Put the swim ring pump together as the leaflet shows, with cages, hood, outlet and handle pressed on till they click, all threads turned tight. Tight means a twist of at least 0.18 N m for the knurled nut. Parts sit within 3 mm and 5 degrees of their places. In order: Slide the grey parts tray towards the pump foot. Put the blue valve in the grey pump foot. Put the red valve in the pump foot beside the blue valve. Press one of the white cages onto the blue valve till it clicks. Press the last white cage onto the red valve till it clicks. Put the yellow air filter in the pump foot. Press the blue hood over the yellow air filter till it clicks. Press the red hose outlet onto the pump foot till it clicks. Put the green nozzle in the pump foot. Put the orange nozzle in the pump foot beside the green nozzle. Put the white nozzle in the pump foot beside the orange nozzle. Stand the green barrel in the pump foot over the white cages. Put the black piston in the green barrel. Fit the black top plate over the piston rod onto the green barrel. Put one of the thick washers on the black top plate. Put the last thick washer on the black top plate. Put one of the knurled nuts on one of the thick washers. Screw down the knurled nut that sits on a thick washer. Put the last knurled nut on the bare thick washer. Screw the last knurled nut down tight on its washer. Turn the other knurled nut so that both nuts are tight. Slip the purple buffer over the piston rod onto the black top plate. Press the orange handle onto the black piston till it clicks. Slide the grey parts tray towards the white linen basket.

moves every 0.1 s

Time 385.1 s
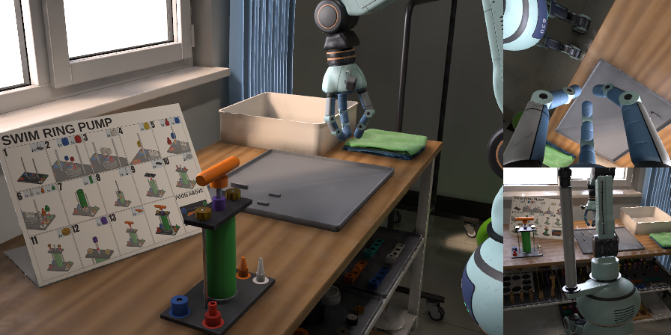C519 R553585562513599490413516547022t500481647i516509647m483510647e608487520

hold
hold
hold
hold
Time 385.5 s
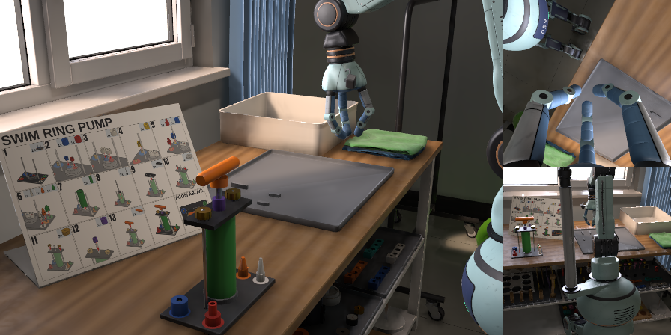C519 R553585562514599490413517547022t500481647i516509647m483510647e608487520

hold
hold
hold
hold
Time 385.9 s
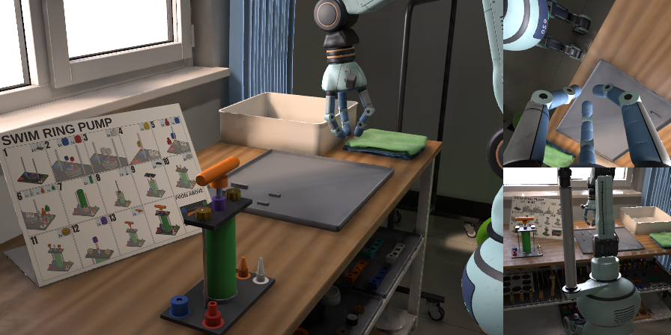C519 R553585562514599490413517547022t500481647i516509647m483510647e608487520

hold
hold
hold
hold
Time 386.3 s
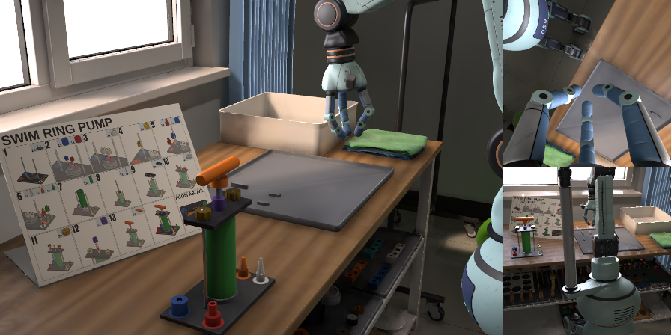C519 R553585562514599490413517547022t500481647i516509647m483510647e608487520

done
